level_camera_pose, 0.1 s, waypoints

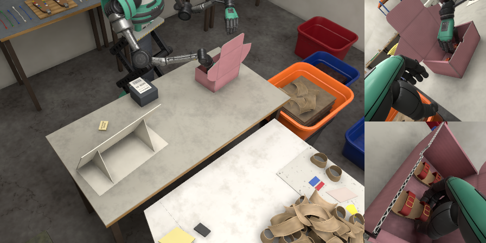R 194 1316 1463, 6 98 -19, 73 8 68, 32, tips 14 21 124, 21 70 125, 4 66 124, -12 65 121, -27 67 109. L 291 1178 1746, 2 94 -34, -5 34 94, 52, tips 15 -13 124, 21 -80 126, 4 -80 125, -12 -81 121, -27 -82 109. Base. Camera 1341, 1 76 65, 100 -1 0
R549829616506598481573508568032t500500500i500500500m500500500r500500500l500500500 L573795686502594466495534594052t500500500i500500500m500500500r500500500l500500500 B500500500

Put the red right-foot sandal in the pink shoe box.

R548830616506598481574509567049t501493500i500510500m500513501r500512500l500512500 L573795686502594466496534594052
